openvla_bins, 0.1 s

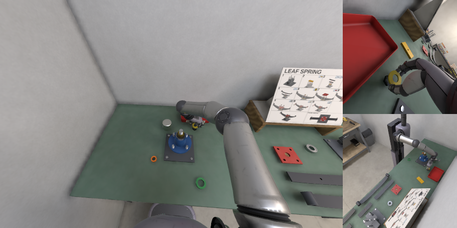R 155 74 741, 0 66 75, 100 5 -4, 32, tips 12 17 104, 20 62 105, 5 62 105, -9 36 47. Base. Head 4 49. Camera 646, 0 -66 -75

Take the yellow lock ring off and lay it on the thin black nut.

128 132 132 128 128 128 56 128 128 128 128 128 128 128 128 128 128 128 128 128 128 128 128 128
